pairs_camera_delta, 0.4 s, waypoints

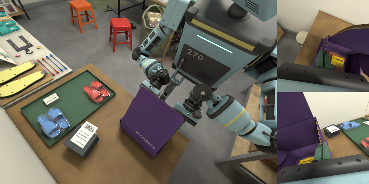R -6 56 655, -70 68 -24, -71 -61 36, 2. L 159 174 573, -49 83 26, -81 -55 20, 2. Base. Camera 1498, 12 -57 -81

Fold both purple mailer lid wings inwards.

R: position x=+9 y=+9 z=+29 rotation rx=-10.4 ry=-8.7 rz=+3.2 grip=-2 | L: position x=+7 y=+6 z=+34 rotation rx=-11.3 ry=-7.7 rz=+3.9 grip=-2 | base forward=+0 left=+0 turn_left=+0.0
